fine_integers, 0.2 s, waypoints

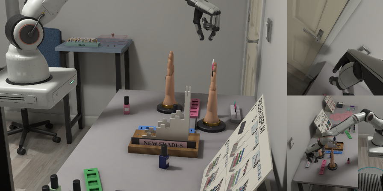R 703 478 281, 1 1 -100, 100 0 1, 5, tips 22 47 177, 22 85 178, 9 62 105, -14 57 94, -30 55 84. Base. Camera 737 -1330 627, -17 93 -33, 98 17 -1
70347,47791,28141,-22157,-22267,-175,522,2183,4716,17696,2222,8539,17813,925,6197,10504,-1402,5695,9355,-3006,5544,8439,0,0,0

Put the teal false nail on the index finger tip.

70234,47678,28296,-22212,-22301,-238,517,2157,4689,17671,2219,8581,17776,919,6228,10480,-1408,5694,9342,-3012,5545,8420,4194,5193,5
